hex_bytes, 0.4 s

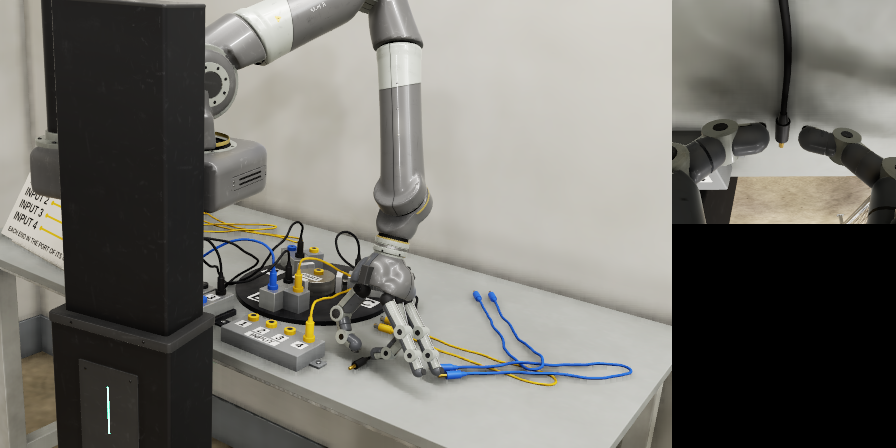R 85 615 1242, -18 95 -27, 78 -2 -62, 23, tips 0 -24 158, 30 125 157, 0 22 160, -30 124 157. Base. Camera 636, 2 30 96, 100 -6 0

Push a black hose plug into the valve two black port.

8427FD8CE800800800DA5800800800800800800800800800800800800800800800
